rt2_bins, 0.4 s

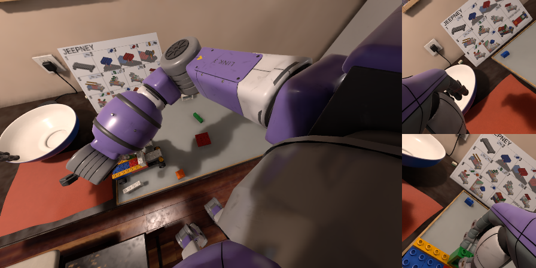R 439 51 112, 3 0 -100, 95 -32 3, 10, tips 15 33 124, 24 58 125, 6 59 125, -10 44 56. L 515 309 222, 0 0 -100, -87 50 0, 96, tips 15 12 123, 21 -106 124, 4 -106 125, -13 -107 122. Base. Head -41 61. Camera 119 -43 585, 37 -32 -87, -66 -75 0

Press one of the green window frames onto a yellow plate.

0 127 128 125 128 128 128 255 129 134 126 127 125 127 128 126 127 128 128 128 128 128 128 128 128 128 0 128 128 128 128 128 128 128 128 128 128 128 128 128 128 128 128 128
